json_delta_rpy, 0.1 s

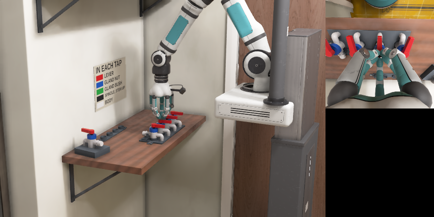R 477 41 96, 0 -1 -100, 74 67 0, 10, tips 0 -13 147, 12 -4 147, 8 11 147, -8 11 147, -12 -4 147. Base. Camera -485 1873 666, 45 -86 -25, -89 -46 0

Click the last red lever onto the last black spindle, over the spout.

{"arm": {"position": {"x": -0.2, "y": 0.2, "z": 0.8}, "grip": 0.06, "thumb": {"thumb_x": 0.0, "thumb_y": -0.9, "thumb_z": 0.0}, "index": {"index_x": 1.5, "index_y": 0.0, "index_z": 0.7}, "middle": {"middle_x": 0.6, "middle_y": 1.2, "middle_z": 0.1}, "ring": {"ring_x": -1.0, "ring_y": 1.1, "ring_z": -0.2}, "little": {"little_x": -2.4, "little_y": -0.5, "little_z": 0.8}}}
